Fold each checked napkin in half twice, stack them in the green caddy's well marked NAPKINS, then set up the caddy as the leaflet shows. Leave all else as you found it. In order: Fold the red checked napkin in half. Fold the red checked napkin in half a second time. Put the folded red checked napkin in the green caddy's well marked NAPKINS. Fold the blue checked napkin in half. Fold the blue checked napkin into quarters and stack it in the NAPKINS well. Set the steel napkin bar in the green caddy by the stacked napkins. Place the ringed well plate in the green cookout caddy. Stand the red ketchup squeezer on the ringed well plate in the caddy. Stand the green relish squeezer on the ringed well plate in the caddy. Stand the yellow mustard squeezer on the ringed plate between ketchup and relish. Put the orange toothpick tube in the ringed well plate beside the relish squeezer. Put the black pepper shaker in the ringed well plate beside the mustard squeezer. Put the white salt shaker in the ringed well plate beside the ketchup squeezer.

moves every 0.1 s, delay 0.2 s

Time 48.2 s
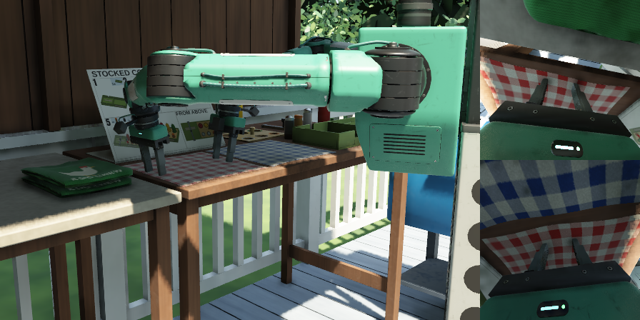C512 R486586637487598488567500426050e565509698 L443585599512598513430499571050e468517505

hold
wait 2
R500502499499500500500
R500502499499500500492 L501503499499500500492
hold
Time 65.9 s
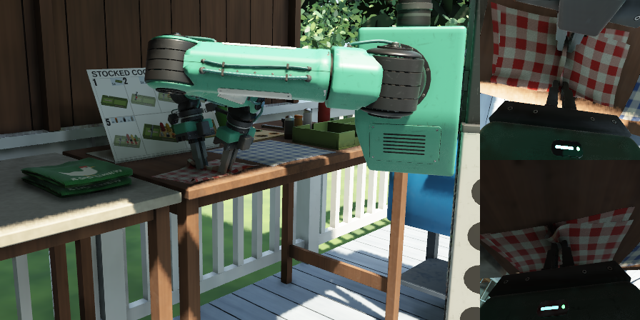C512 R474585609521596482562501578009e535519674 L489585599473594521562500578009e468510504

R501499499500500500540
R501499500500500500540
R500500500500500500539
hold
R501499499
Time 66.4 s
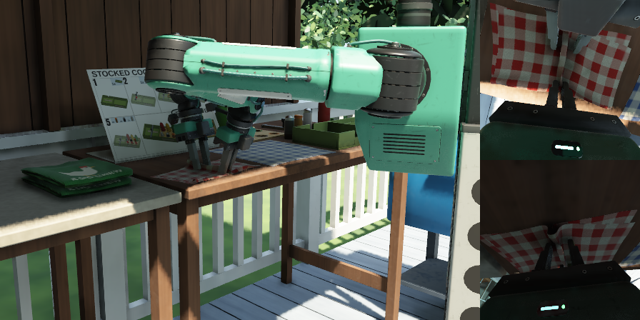C512 R474585609522596482562501578050e535519674 L489585599473594521562500578009e468510504

R501495501501500500500
R501490502502500500500
R501491501
hold
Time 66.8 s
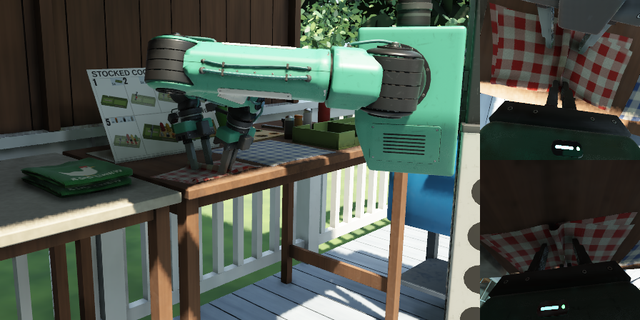C512 R474584610522596483562500578050e535518674 L489585599473594521562500578009e468510504

hold
hold
R498500497
R496502495
R497505495499500500500 L501502499500500500497
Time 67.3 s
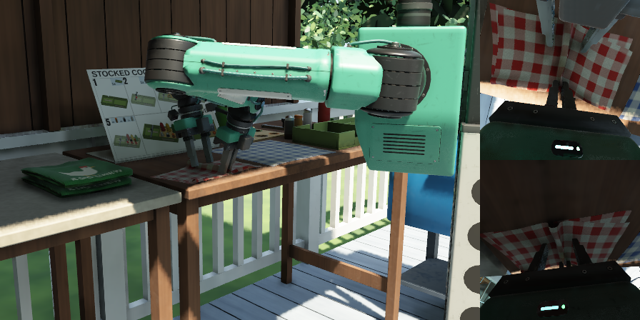C512 R473583609522596483562500578050e535518674 L489585599473594521562500578009e468510504

R500507498
R501505500
hold
hold
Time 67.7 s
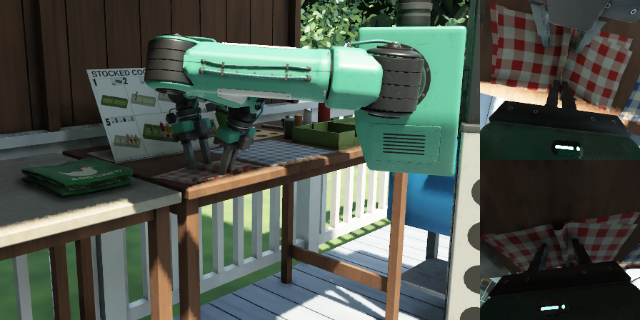C512 R473585608522596482562500578050e534519673 L489585599473594522562500578009e468510504

hold
hold
R501500499
R501502499
R501504499
R502505499
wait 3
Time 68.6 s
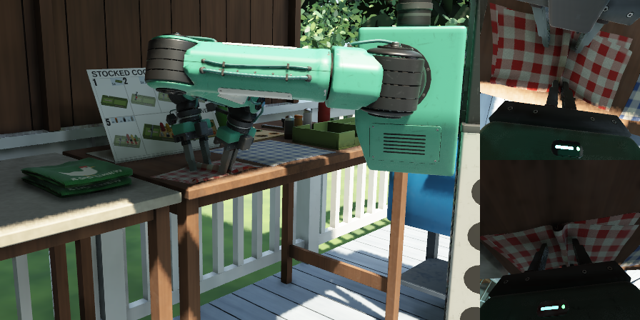C512 R473586608521596482562501578050e534519673 L489585599473594522562500578009e468510504

R502505499500500500492
hold
R501505499500500499492
hold
R501505499500500500492
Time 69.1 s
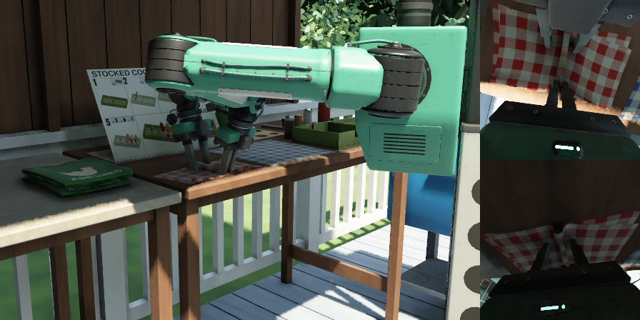C512 R473586608521596482562501578036e534519673 L489585599473594522562500578009e468510504

hold
R502505500500500500492
hold
R502505500500500499492
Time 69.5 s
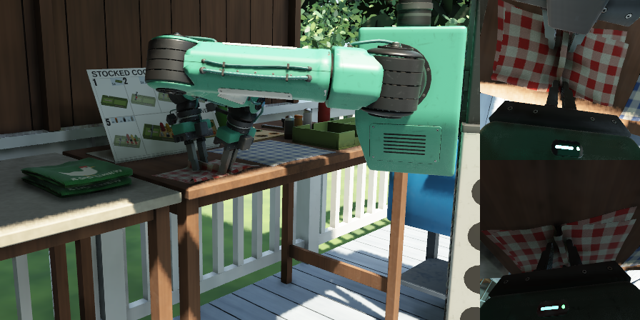C512 R472586608521596482562501578020e534520673 L489585599473594522562500578009e468510504

hold
R502505500501500500495
hold
R502505500500500499496
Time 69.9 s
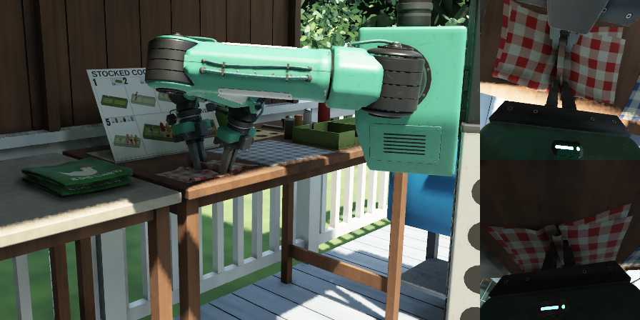C512 R472586608521596482562501578011e534519673 L489585599473594522562500578009e468510504

R502505500500500499500
R502505500500500499496
hold
hold
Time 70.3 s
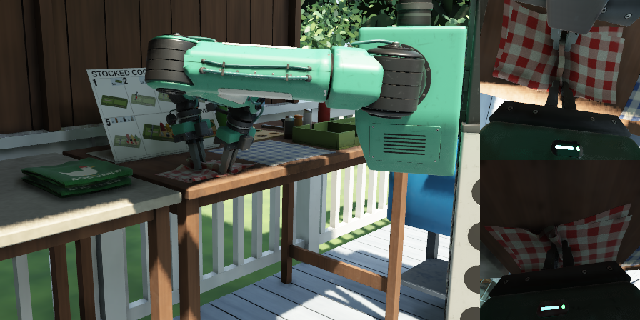C512 R472586608521596482562501578010e534520673 L489585599473594522562500578009e468510504

R500499500500500500500
hold
hold
hold
hold
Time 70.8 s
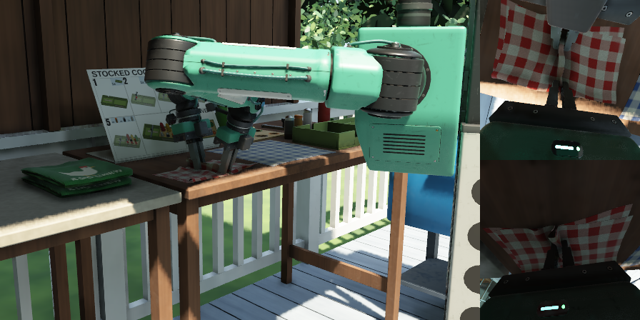C512 R472585608521596482562501578009e534520673 L489585599473594522562500578009e468510504

R501500499500500500540
R501500499500500500540
R501500500500500500530
R501500500
R501499500
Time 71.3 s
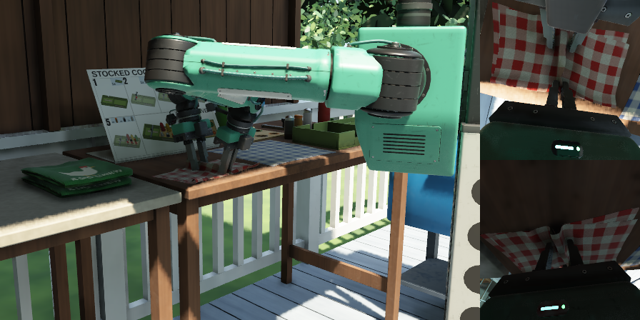C512 R472585608521596482562501578050e534520673 L489585599473594522562500578009e468510504

R501494501501500500500
R501490502
R501491501501500499500
hold
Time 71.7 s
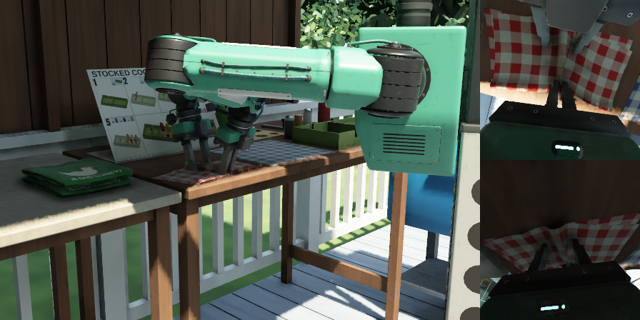C512 R472584608521596483562500578050e534518673 L489585599473594522562500578009e468510504

hold
hold
R503499502500500501500
R505499505
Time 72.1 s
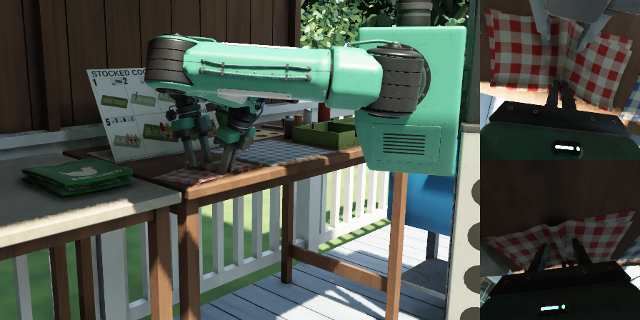C512 R473583608522596483562499578050e534518673 L489585599473594522562500578009e468510504

R506502506
R506505505
R504507503
R502506501
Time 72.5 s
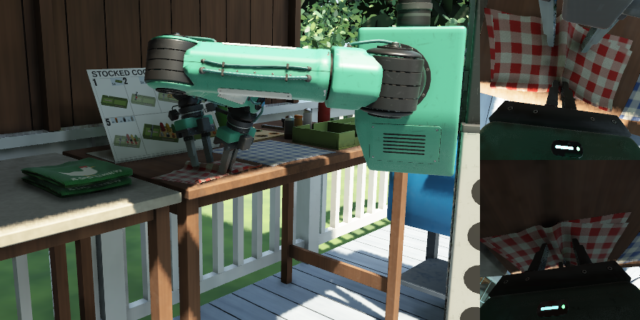C512 R475584610521596483562500578050e536518675 L489585599473594522562500578009e468510504

hold
R500501500
hold
hold
